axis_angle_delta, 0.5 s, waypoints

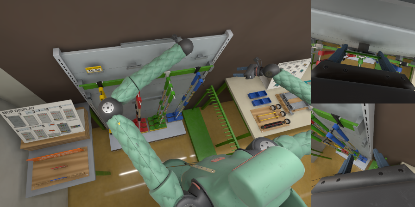R 563 -588 471, 65 31 -70, 43 -90 0, 60. L 828 -150 565, 48 -4 -87, -25 -96 -10, 89. Base. Camera 295 339 1355, 32 -27 -91, -48 -87 9

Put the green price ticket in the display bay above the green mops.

right position: 0.0 0.0 0.0
left position: -0.1 0.1 -1.3; rotation: -0.94 0.33 -0.10 4.1; gripper: 7.9
base: 0.0 0.0 0.0
